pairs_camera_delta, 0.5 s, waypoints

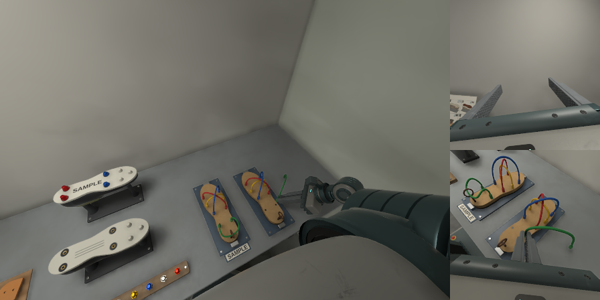R 240 210 731, -55 33 77, 44 -67 60, 4. L -626 141 203, -37 -65 67, 88 -47 4, 128. Base. Head -27 49. Camera 1601, 0 -66 -75

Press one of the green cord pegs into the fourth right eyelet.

R: position x=+4 y=+13 z=+12 rotation rx=+0.0 ry=+0.2 rz=-0.1 grip=-4 | L: position x=+0 y=+0 z=+0 | base forward=+0 left=+0 turn_left=+0.0
